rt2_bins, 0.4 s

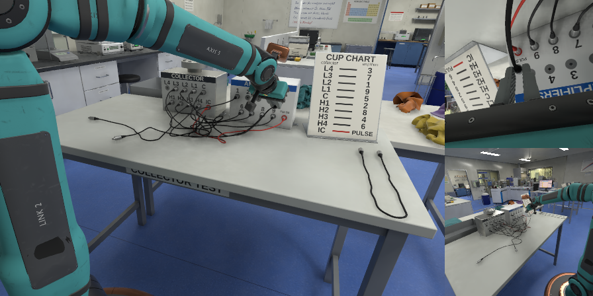R 712 -301 118, 73 -21 -65, 27 96 0, 13. Camera -182 -386 364, 86 26 -43, 30 -95 3

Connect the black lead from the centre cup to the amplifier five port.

0 157 124 125 126 119 163 255
